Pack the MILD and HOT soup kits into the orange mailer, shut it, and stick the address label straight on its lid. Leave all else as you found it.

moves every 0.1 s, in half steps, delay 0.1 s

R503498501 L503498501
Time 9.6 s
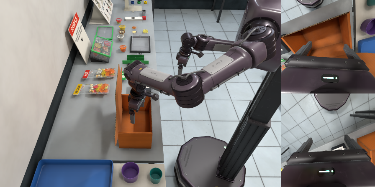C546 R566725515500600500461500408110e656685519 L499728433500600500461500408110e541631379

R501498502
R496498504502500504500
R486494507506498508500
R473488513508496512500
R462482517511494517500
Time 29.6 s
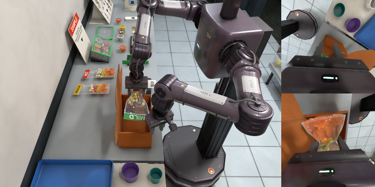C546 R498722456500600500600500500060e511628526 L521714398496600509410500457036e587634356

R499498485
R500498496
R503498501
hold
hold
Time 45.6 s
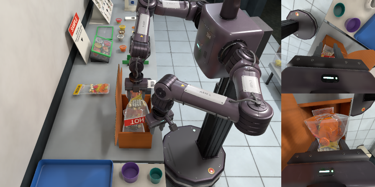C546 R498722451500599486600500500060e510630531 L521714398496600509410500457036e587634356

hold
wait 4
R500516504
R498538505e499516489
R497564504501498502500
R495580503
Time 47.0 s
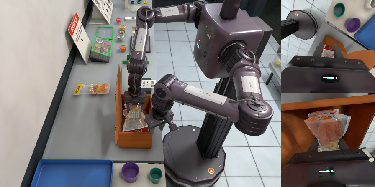C546 R496748452500599487600500501060e510644526 L520714398496600509410500457036e587634356

R501516502498500501540e502506490
R501506502498500501540
R504500503500500500540
R502498504500500500540
R501498502500500500540
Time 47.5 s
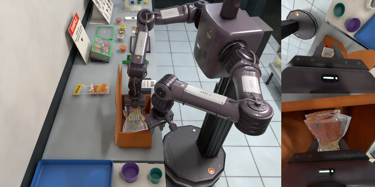C546 R496753452500599486600500501060e510646525 L521714398496600509410500457036e587634356

R503498501500500500540
R503498501500500500540
R502498504500500500534
R502498504
hold
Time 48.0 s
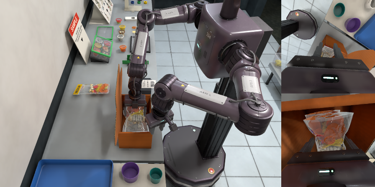C546 R496753452500599486600500501100e510646525 L521714398496600509410500457036e587634356

hold
hold
hold
hold
hold
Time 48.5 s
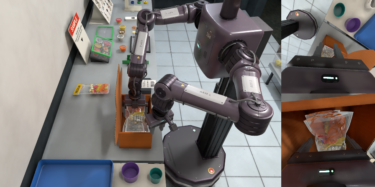C546 R496753452500599487600500501109e510646525 L521714398496600509410500457036e587634356

R504482503498500501496
R504464503
R504448503
R506434504
R509414509502500499500
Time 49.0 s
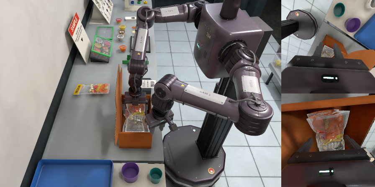C546 R496746452499599486600501501108e510642527 L520714398496600509410500457036e587634356

R510400520502500499479e501438524
R512410550506502499500
R513428581511502499472
R512446592511500499500
R512458592511500499479
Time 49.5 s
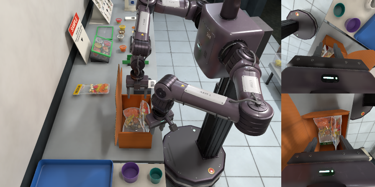C546 R499722462499600490600501500069e510628538 L521714398496599509410500457036e587634356

R511468581509500500500
R510472569508500498487e511478544
R509476554506500499500e514466529
R508482543506500499500e513464518
R506488530e510478511
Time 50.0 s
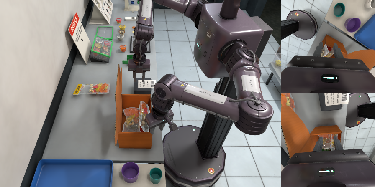C546 R501713482499600497600501500036e513619553 L520714398496600509410500457036e587634356

R503494519
R503498510
R503498505
hold
hold
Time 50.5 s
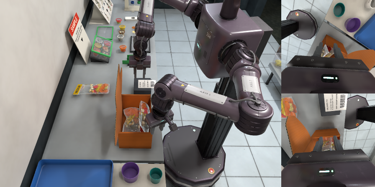C546 R502712486500600499600500500036e515616555 L520714398496600509410500457036e587634356

hold
B499501499
B497508496
B493520489
B488532483
B484542478
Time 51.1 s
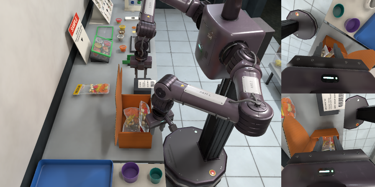C546 R505712485500600499600500498036e518616553 L521714396496600508409500459036e587634353

B482548475
B480551473
B480551472
B482548474
B485542477
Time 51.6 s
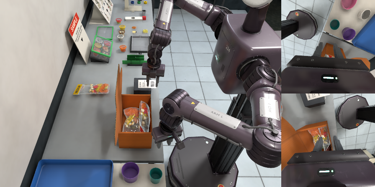C546 R520711468500600499599500488036e539616537 L528714378497599510405500468036e588634331

B488533482
B492522488
R501500506500500500500 B496510495
hold
hold
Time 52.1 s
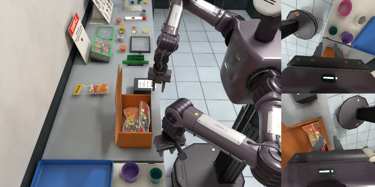C546 R526712460500600500599500483036e551617527 L529714370497599510404500473036e586634318

hold
hold
hold
R504498498
hold
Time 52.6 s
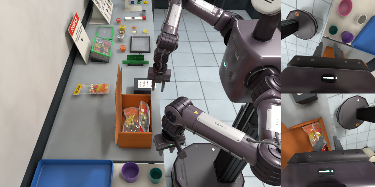C546 R526712461500600500599500483036e550616527 L529714371497599510404500473036e587634318

hold
hold
R487492515500498500500 L486492507504504500500
R470482529500496500500 L465484511512508501500e479480512
R444472548500492500500 L435472521520514504500
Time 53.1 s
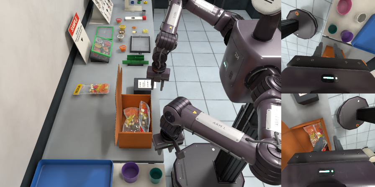C546 R524711463500600500599500484036e551616527 L526713372498599512403501475036e586634319

R424464567500488500500 L410460529525518505500
R413458577500488500500 L401458534529520504500
R411458578500488500500e508480498 L398458533530520505500
R413460572501488502500e501480484 L401460529528518506500
R415464562501488502500 L408466521522516505500
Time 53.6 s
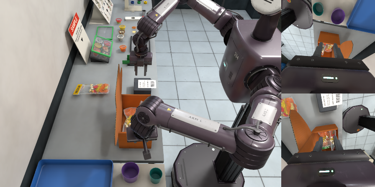C546 R501700482500600499600499495036e554612531 L500702379498593537400501492036e574629326

R419474545501492502500 L418478514515510504500
R424488527501496502500 L428490509508506503500
R437498513 L444498503503502501500
R451500504 L456502502
R469502500 L473500500
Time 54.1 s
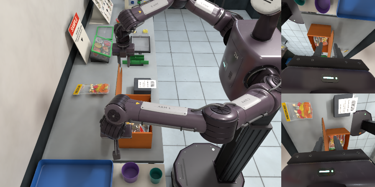C546 R479696491500600500600500500036e550612521 L479699382501588547400501500036e557627344

R484500499 L487498502
L498498501
hold
hold
hold
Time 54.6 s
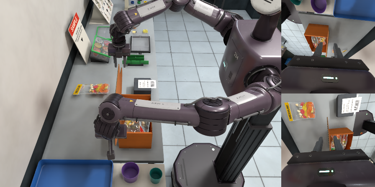C546 R476696490500600500600500500036e547614515 L476699382500588547400500500036e553627350

hold
hold
L506500504
R505500502 L508500503
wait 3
R507516501 L506518513
